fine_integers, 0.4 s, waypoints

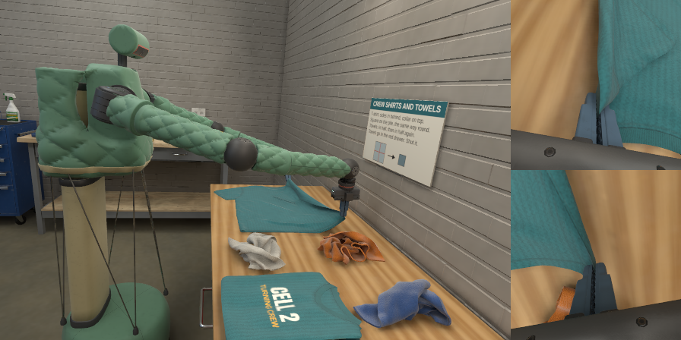R 1047 -315 896, 6 5 -100, 100 -1 6, 2. L 972 322 840, 0 -72 -70, -100 1 0, 2. Base. Camera 443 -1503 1387, 16 96 -24, 99 -15 7
104705,-31509,89637,22219,22124,1175,219,97198,32234,83956,17425,-17567,7387,249,0,0,0

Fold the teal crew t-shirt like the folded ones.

104860,-31445,89691,22248,22157,1097,256,97207,32227,83916,17422,-17571,7395,0,-9,-1,-4
